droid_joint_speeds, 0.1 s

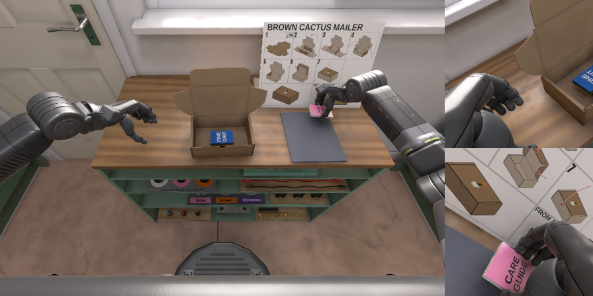R joints 50 43 -46 69 47 -55 21, 616 -369 846, 0 1 -100, 100 -5 0, 51, tips 15 15 124, 21 81 126, 4 81 126, -13 78 121, -28 90 109. L joints 32 63 -37 121 58 -54 42, 441 213 942, 2 -34 -94, -98 19 -9, 56, tips 15 -12 124, 21 -82 125, 4 -83 125, -12 -83 122, -28 -84 109. Torso joints 321. Base. Head 0 55. Camera 74 0 1400, 55 0 -83, 0 -100 0

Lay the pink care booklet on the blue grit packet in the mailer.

[0.02, 0.09, 0.00, 0.18, 0.26, -0.05, -0.33, 0.62, 0.000, 0.000, 0.000, 0.000, 0.000, 0.000, 0.000, 0.000, 0.000, 0.000, 0.000, 0.000, 0.000, 0.000, 0.000, 0.00, 0.00, 0.00, 0.00, 0.00, 0.00, 0.00, 0.41, 0.000, 0.000, 0.000, 0.000, 0.000, 0.000, 0.000, 0.000, 0.000, 0.000, 0.000, 0.000, 0.000, 0.000, 0.000, 0.000, 0.000, 0.000, 0.00, 0.00, 0.00]
